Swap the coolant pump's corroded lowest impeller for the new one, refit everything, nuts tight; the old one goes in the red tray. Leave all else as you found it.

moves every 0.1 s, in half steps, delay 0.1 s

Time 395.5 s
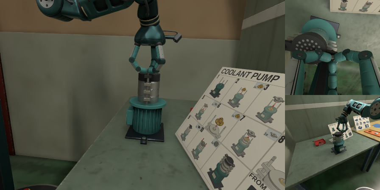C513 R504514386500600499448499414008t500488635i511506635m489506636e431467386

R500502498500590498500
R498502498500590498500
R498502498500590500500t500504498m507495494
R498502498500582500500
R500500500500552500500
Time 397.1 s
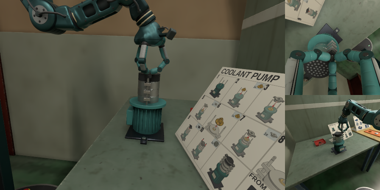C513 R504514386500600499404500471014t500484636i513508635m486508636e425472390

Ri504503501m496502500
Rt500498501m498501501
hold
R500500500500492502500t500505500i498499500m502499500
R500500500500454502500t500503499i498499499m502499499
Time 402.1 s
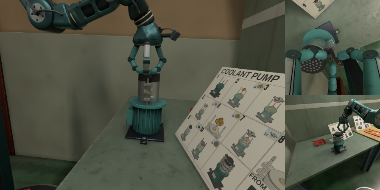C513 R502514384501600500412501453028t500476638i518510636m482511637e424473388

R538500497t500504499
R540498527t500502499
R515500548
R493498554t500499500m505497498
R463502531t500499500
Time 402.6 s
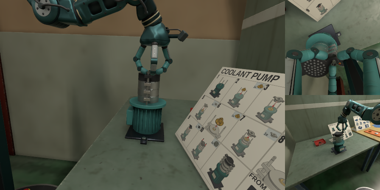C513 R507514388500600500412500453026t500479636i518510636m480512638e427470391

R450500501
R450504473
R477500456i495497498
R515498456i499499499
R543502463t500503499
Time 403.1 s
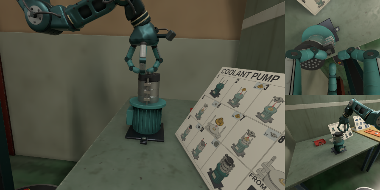C513 R499514386501600501412501452028t500474638i518510636m482510637e423473389

R552504485t500506498i501500500
R544502517
R515498544t500501500
R493498558
R467504539t500499500m506497497
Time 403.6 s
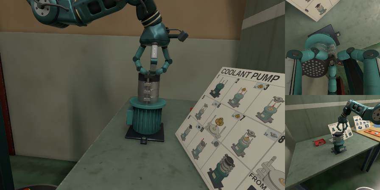C513 R507514387500600500412500453027t500480636i518511636m479512638e427470390

R452504505m502499499
R452506473i495497498
R477498452i494496498m499500500
R513498454i498499499
R541502463i499500500
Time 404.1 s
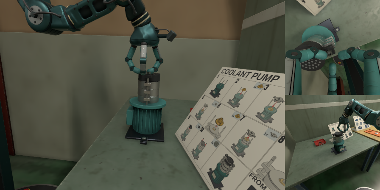C513 R500514386501600501412501452029t500474638i518511636m482510636e423473389

R550504489t500507497
R544502519
R515498544t500501500
R491498558m506497499
R465502537t500499501m506497498
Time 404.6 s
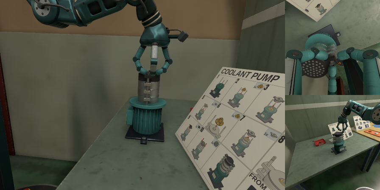C513 R507514387500600500412500453027t500480636i518510636m479512637e427470391

R452502505m502499499
R452506475
R477500454i494497497m499500500
R513498452i498499499
R541502463
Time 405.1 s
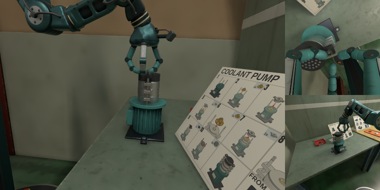C513 R500514386501600501412501452029t500474639i518510636m482510636e423473389

R552504487t500507496i501500500
R544500519
R515498544t500501499
R491498558t500499501m506497499
R465502537t500499501m506497498
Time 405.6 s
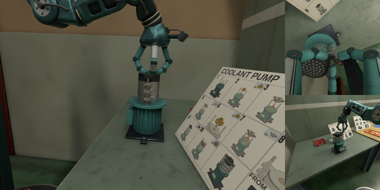C513 R507514387500600500412500453027t500480636i518511636m479512637e427470391

R452502505m502499499
R452506473i495497498
R477500452i494497498m499500500
R513498452i498499500
R543500463
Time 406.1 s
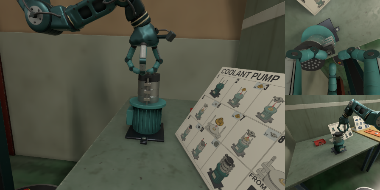C513 R500515386501600501412501452029t500474639i518511636m482510636e423473389

R552504487t500507496
R542502515t500503498
R504498524t500501500
R480498526m505497499
R480502518t500499501m506497498
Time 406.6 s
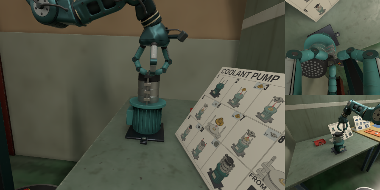C513 R506514384500600500412500453027t500479636i518510637m479512637e426471389

R492502506m502499500
hold
hold
R498500498
hold
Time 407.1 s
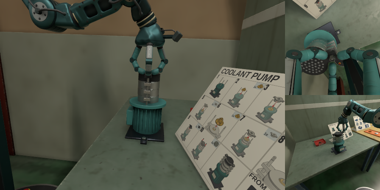C513 R504515386500600500412500453026t500478637i518510637m482510637e425472389

R494500500
R482500490
R486500478
R511500468
R532502481t500503499
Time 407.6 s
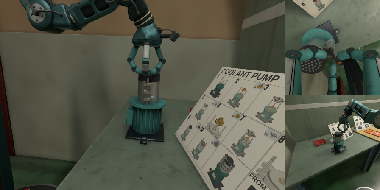C513 R502515384500600500412500453027t500476638i518510637m482510637e424472388

R542500511t500503499
R527500540t500501499
R505498556m502499499
R481502548m505497498
R456504519
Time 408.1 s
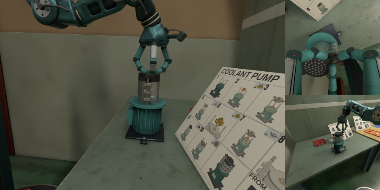C513 R507515389500600500412500453027t500479636i519511637m481511637e427471391

R446504487m501500500
R459502461i494497497
R493500452
R531500457i499500500
R555502469
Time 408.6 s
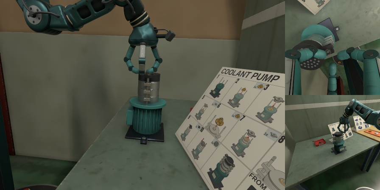C513 R500515385501600501412501452028t500474638i518510636m482510637e424473388

R552504497t500506498
R529500531t500502500
R503498556t500500501
R481502556t500499500m506497498
R458504527t500499500
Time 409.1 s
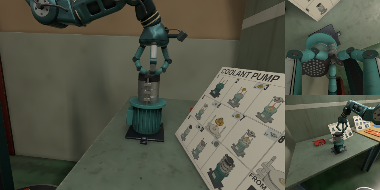C513 R506515388500600500412500453027t500479637i518511637m480511637e426471391

R454504491
R465504461i494496497
R495500448i496498498
R529498456i499499499
R549502473t500505498
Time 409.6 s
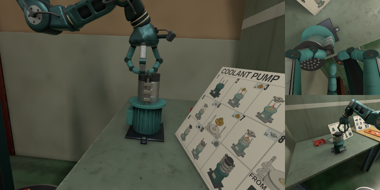C513 R501514385501600500412501452029t500473639i518510636m482510636e424472388

R548504505t500506498i501501501
R529500533t500501499
R505498556m502499500
R481502552t500499500m505497499
R458504523
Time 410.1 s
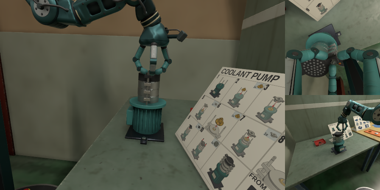C513 R506515388500600500412500453027t500479636i519511637m480511637e427471391

R450504489
R463502461i494497498
R493500450i496498498
R529500456i499499500
R541502473t500505498
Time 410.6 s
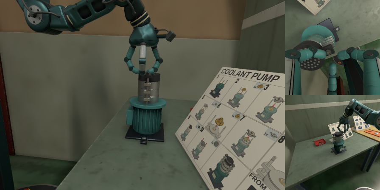C513 R500515385500600501412501452029t500474638i518510636m482510637e424473388

R520502504t500506498
R500500524t500502499
R492498522t500500499
Rt500499500m499501500
hold
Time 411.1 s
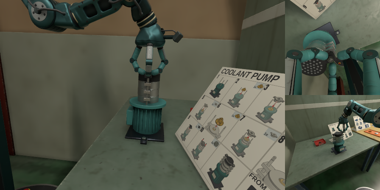C513 R504515386500600500412500453025t500479636i518510637m482510636e425472389

hold
hold
hold
R500500498
hold
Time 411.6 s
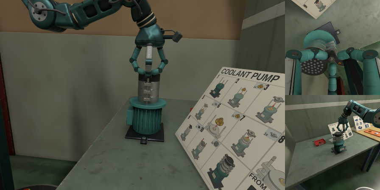C513 R504515385500600500412500453026t500479636i518510637m481511636e425472389

R502500500
hold
hold
R500500498500462500500t500503500i498499499m502499500
R498500500500424500500t500502499i497498498m503499498
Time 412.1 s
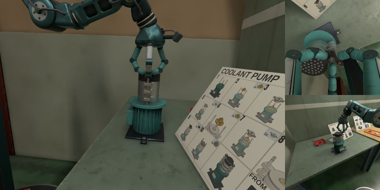C513 R504515385500600500413500451026t500479636i518510637m481511636e426471388

R500500500500408500500t500506497i492495495m508495495
R502500500500408500500t500509494i487493491m513493491
R502500500500408500500t500500502i501501502m500500502
R502500500500412500500t500499501i501501502m499501502
R500500500502444500500t500497503i506504505m495503505
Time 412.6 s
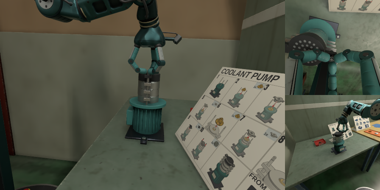C513 R504515386501600499477499403012t500484634i512507633m488507633e437461384

R500500500502478500500t500498502i504502502
Rm498501502
Rt500499501
Rt500503500i497499500m502499500
R500500500498502502500t500505500i496497500m504498500
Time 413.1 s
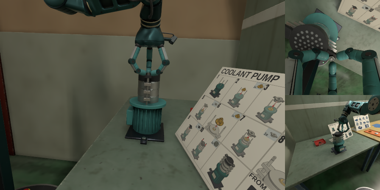C513 R504515385501600500494500400020t500482636i516509636m485509636e439459383

R500500500498504500500m504498500
R502500500500506500500t500499500i496497500m504498500
R500502498500512500500i496497500m504497500
R500502496500542500500i496497500m504497500
R500502498500576500500t500501499i499500499m501500499
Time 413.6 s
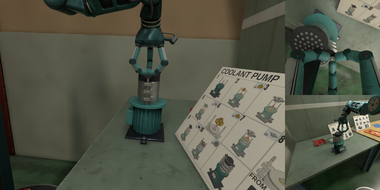C513 R504515385500600500486500401011t500483636i511506637m489506637e437461384

R500502500500594500500t500507496i493496494m507496494
R500502502500598500500t500514492i487492488m514492487
R502502502500598498500t500516489i483490484m519489482
R502502502500598498500
R502502500500598498500i483490485
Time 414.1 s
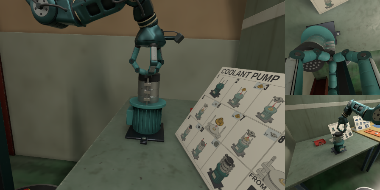C513 R504515385500600500416500445009t500484636i509505635m489506637e425472389

R504502500500590498500
R504500500500558498500
hold
R506500498498504500500
hold
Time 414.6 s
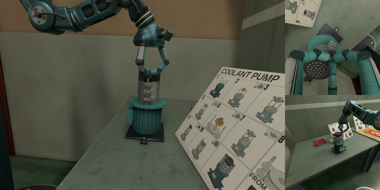C513 R503515386501600500400501494009t500484636i509505635m489506637e422474393

hold
Rt500512492i487493490m515491487
Rt500504498i495497497m506497496
Rt500499500i501500500m499500500
Rt500498500
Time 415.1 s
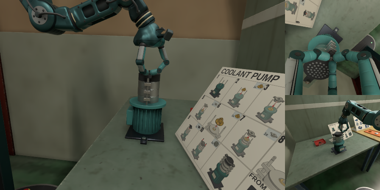C513 R504515386501600500400501495010t500484636i509505636m489507637e423474393

Rt500497500i502501500m498501500
Rt500497500i503501500m498501499
Ri503502500m498501500
Rm498501500
R500502500
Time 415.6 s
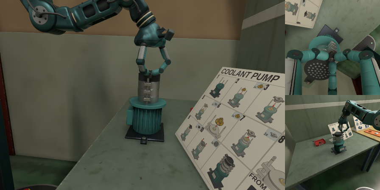C513 R504515385501600499400501494017t500481636i513507636m485508636e423474393

hold
Rm499501500
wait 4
R498500502
R496500504m499501501
hold
hold
Rt500501500m500500501
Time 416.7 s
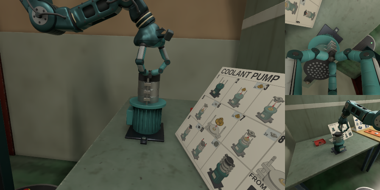C513 R504515386501600499400500494018t500481636i513508636m484509636e422474393

R500500500500496500500
R500500500500466500500
R500502498500430502500m500500501
R500502498500410502500
R502500498500404500500
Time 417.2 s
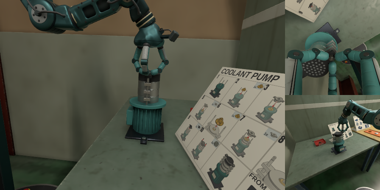C513 R504515386500600499411499454017t500482636i513508636m485508637e425472390

R502500500502404500500
R502500498502404500500
R502500500500404500500i502501500m499501499
R500500500500408500500
R500500502500440500500
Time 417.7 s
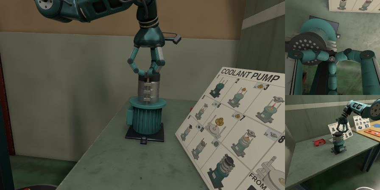C513 R504515386500600499477499403018t500482636i514508636m484509637e435462384

R500500500502476500500t500499501
hold
hold
R500500500498502500500t500502501i499499501m502499500
R500500500498504500500t500505500i496498501m504498500
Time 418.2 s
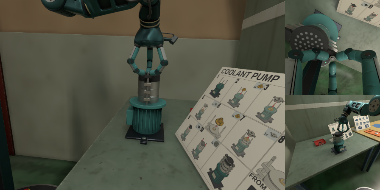C513 R504515386501600500487500401019t500482636i515509636m484509636e437461384

R500500500500506500500m504498500
R502502500500512500500t500505500i496497500m504497500
R500502500500544500500t500499500i500500499m504497500
R498502500500580500500t500499500i501500500m504497500
R498502498500600500500t500500499i499499499m501500499
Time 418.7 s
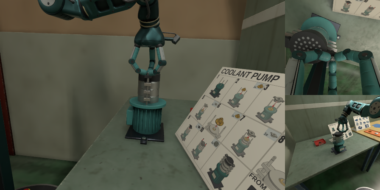C513 R504515386500600500457500410011t500485636i512507637m490506637e432465385

R500502500500598500500t500507496i491495494m506496495
R502502500500564498500t500513492i484490488m513493489
R502500500500524498500t500517488i480488483m517490484
Ri481489483
Rt500516488
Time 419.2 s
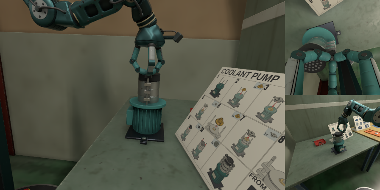C513 R504515386500600500421500439009t500486637i511506636m490506636e426471388

Rt500512492i485491488m514492489
Rt500504497i494497496m505497496
Rt500499500i501500500m499500500
Rt500498500
Rt500497500i502501500m498501500
Rt500497500i502501500m497501500
R500502500t500496500i504502500m496502500
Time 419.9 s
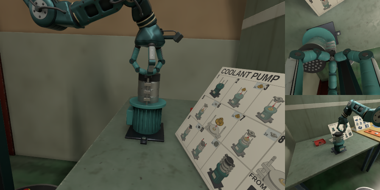C513 R504515386501600500421500439013t500483637i513507636m488507636e426471388

Rt500498500
Rt500498500i502501500m498501500
hold
hold
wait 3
R500500500500476500500
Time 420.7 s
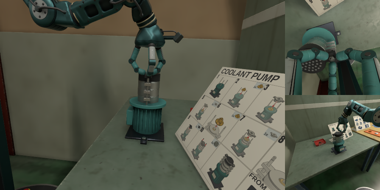C513 R504515386501600500421500439019t500481636i515509636m485508636e426471388

R500500500500456500500
R500500500500464500500t500500501
hold
hold
hold
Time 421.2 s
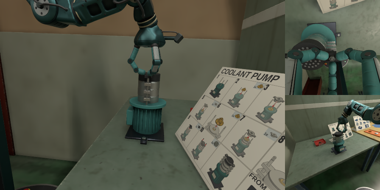C513 R504515386501600500436500423019t500481637i515509636m485508636e429469387

R500500500500502502500t500505500i496498500m504498500
R500500500500504502500
R500502500500506500500t500505500i496498500m504498500
R500502500500512500500t500505500i496497500m504498500
R500500498500544500500t500499500i498499500m504498500
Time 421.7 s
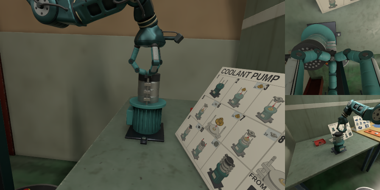C513 R504515386500600500432500426010t500486637i512507637m489506636e428469387

R498502498500580500500t500502498i496498497m503498497
R498502500500600500500t500508494i489494491m510494491
R500502500500598498500t500514490i483490485m516491485
R502500500500562498500t500516489i482490484m518490484
R502500498500524498500
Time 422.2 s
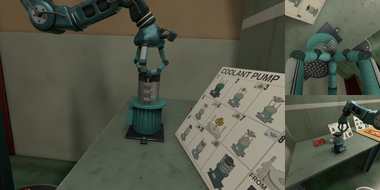C513 R504515386500600500401500489009t500486636i511506636m490506636e423474392

hold
Rm518489483
Rt500511492i486492489m514492488
Rt500504497i495497496m505497496
Rt500499500i501500500m499500500
Rt500498500
Rt500497500i502501500m498501500
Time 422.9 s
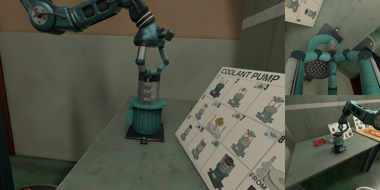C513 R504515386501600500400501491010t500486636i511506636m489506636e423474392

Rt500497500i503502500m498501500
Rt500496500i504502500m497502500
Rt500498500m497502500
Rm497502500
Rm499501500
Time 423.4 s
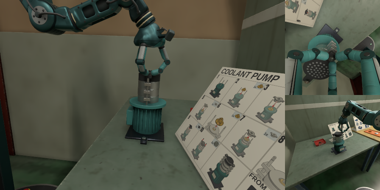C513 R504515386501600500400501491019t500481637i515509636m485508636e423474392

hold
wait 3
R498500500498458502500
R498500500498414502500
R500500500500394500500
R502500498502394500500
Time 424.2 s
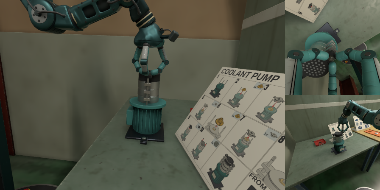C513 R504515386500600499411499454019t500482636i515509636m485509636e426471389

R502500498500392500500m499500500
R502500500500400500500
R502500502502436500500
hold
R500500500500496500500
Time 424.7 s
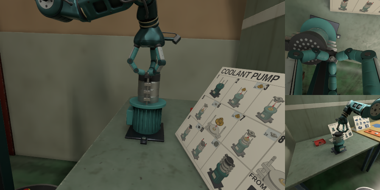C513 R504515386501600500469500405019t500482636i515509636m484509636e434464384

hold
hold
R500500500500502500500t500503500i498499500m502499500
R500500500500504500500t500505500i496498500m504498500
R500500500500506500500
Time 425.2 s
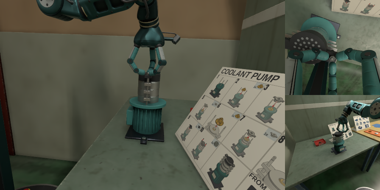C513 R504515386501600500469500405018t500483636i514508636m485509636e434464385

R500500500500512500500t500504500i496498500m504498500
R500500500500544500500t500499500i496498500m504498500
R498502498500580500500i501500500m504498500
R498502500500600500500t500501499i499500499m501500499
R498502500500598500500t500508496i492496494m507496494
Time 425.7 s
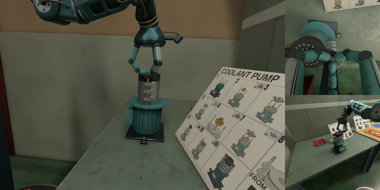C513 R504515386500600500434500425011t500484637i512507637m490506637e428470387

R502500500500562498500t500514492i485491488m513492488
R502502500500524498500t500516488i481489483m517490484
R500502498500504500500
Rt500514490i483489485m516491487
Rt500511492i486491489m513492490
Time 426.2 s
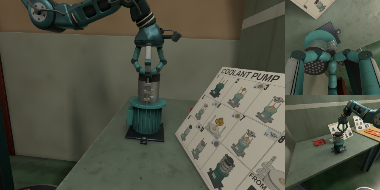C513 R504515386501600500411501455009t500486636i511507636m490506635e425472390

Rt500504498i495497497m505497497
Rt500499500i501500500m499500500
Rt500498500i501501500
Rt500497500i502501500m498501500
Rt500497500i503502500m497501500
Rt500497500i503502500m496502500
Rt500497500
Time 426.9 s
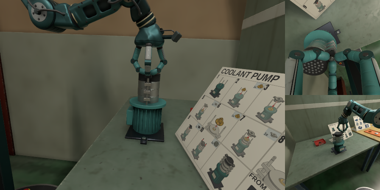C513 R504515386500600500411500455015t500483636i513508636m488507636e425472389

hold
Rt500498500
hold
Rt500501500
Rt500501500m501500500
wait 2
R502490504500494500500m499500500
R502480510500484500500i501500500m499501501
